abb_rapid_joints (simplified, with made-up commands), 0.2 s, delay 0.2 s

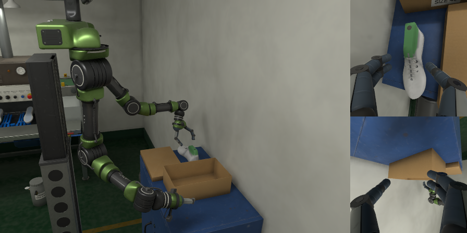R joints 59 -14 99 -108 61 -23, 419 -375 1030, 61 60 -52, -75 65 -13, 78, tips 0 -48 146, 12 47 147, -12 47 146. L joints 6 29 60 23 -112 -13, 645 170 1018, 33 -47 -82, -94 -6 -34, 71, tips 0 45 145, 12 -44 147, -12 -44 147. Torso joints 835. Camera 74 -1264 1803, 30 88 -37, 95 -31 2
T_ROB_R: MoveAbsJ [58.6,-14.1,99.1,-108.1,61.0,-22.8], v10, fine, tool0;
T_ROB_R: g_MoveTo 77.5;
T_ROB_R: Set_thumb [0.0,-48.0,145.5];
T_ROB_R: Set_index [11.5,46.5,146.8];
T_ROB_R: Set_middle [-11.5,46.8,146.5];
T_ROB_L: MoveAbsJ [6.2,29.3,59.7,23.1,-112.1,-13.3], v10, fine, tool0;
T_ROB_L: g_MoveTo 71.3;
T_ROB_L: Set_thumb [0.0,44.8,145.2];
T_ROB_L: Set_index [11.5,-43.8,146.8];
T_ROB_L: Set_middle [-11.5,-43.5,146.7];
Set_torso [835.3];

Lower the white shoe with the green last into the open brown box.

T_ROB_R: g_MoveTo 78.1;
T_ROB_R: Set_thumb [0.0,-47.6,145.5];
T_ROB_R: Set_middle [-11.5,46.6,146.3];
T_ROB_L: MoveAbsJ [4.9,33.6,44.2,22.4,-101.1,-16.4], v400, fine, tool0;
T_ROB_L: g_MoveTo 48.5;
T_ROB_L: Set_thumb [0.0,34.9,144.2];
T_ROB_L: Set_index [11.5,-36.6,146.2];
T_ROB_L: Set_middle [-11.5,-35.8,146.1];
